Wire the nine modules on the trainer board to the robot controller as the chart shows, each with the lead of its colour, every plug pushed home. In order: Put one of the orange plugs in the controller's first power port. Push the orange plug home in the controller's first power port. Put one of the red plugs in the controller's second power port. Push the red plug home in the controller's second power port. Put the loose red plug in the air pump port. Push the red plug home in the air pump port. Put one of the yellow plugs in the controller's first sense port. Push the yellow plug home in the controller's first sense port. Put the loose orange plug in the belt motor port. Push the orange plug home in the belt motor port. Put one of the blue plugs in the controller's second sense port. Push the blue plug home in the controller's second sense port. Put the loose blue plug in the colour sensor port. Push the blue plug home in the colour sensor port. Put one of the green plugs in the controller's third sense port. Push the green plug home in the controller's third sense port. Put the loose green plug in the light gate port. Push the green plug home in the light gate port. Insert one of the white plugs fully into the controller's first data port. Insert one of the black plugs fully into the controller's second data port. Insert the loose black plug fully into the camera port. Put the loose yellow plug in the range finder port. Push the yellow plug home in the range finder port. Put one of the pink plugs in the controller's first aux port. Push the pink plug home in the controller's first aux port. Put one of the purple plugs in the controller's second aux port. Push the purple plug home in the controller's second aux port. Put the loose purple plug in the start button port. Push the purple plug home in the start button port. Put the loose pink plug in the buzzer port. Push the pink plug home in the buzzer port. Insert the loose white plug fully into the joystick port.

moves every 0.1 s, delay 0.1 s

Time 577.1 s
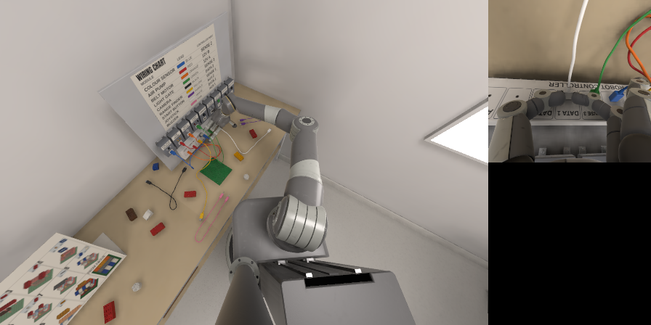C562 R452710430456588519451495413009t500481658i530613667m500513660r470626655e560634359 E496562

hold
R497501501501501499500
R497501501503501498500
hold
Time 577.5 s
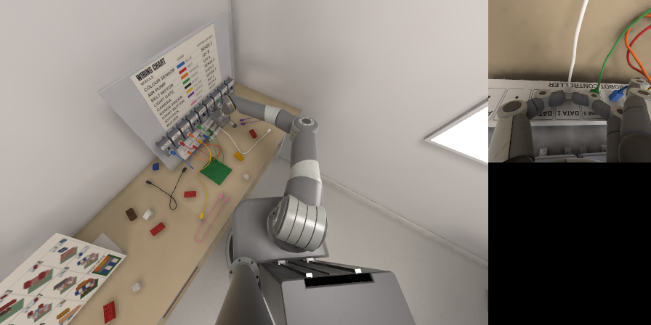C562 R452710430456588519452494413009t500481658i530613667m500513660r470626655e560635359 E496562

R497501501502501499500
hold
hold
R496501501501502500500
